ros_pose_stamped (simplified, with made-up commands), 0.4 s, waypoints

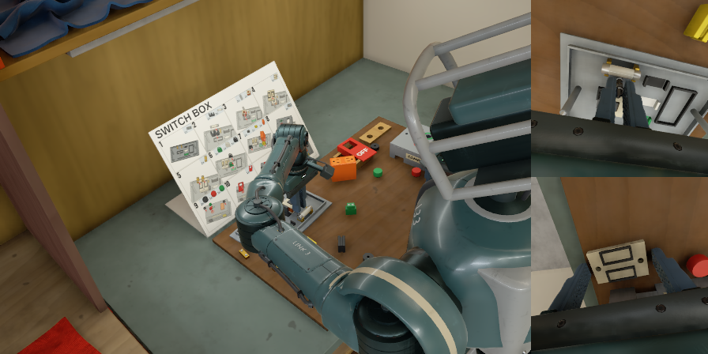R 298 -358 25, 0 0 -100, 99 10 0, 79. L 524 -60 50, -1 0 -100, -9 100 0, 10. Base. Camera -182 577 957, 61 -47 -64, -68 -72 -12
right_pose: {position: {x: 0.2980, y: -0.3579, z: 0.0249}, orientation: {x: -0.671, y: -0.742, z: 0.001, w: 0.002}}
right_gripper: {position: 0.0795}
left_pose: {position: {x: 0.5241, y: -0.0600, z: 0.0502}, orientation: {x: 0.045, y: -0.999, z: -0.001, w: 0.003}}
left_gripper: {position: 0.0103}
base: {forward: 0.0000, left: 0.0000, turn_left: 0.000}

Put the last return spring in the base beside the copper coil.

right_pose: {position: {x: 0.2979, y: -0.3578, z: 0.0251}, orientation: {x: -0.671, y: -0.742, z: 0.001, w: 0.002}}
right_gripper: {position: 0.0635}
left_pose: {position: {x: 0.5241, y: -0.0600, z: 0.0492}, orientation: {x: 0.046, y: -0.999, z: -0.001, w: 0.003}}
left_gripper: {position: 0.0253}
base: {forward: -0.0001, left: -0.0002, turn_left: 0.000}
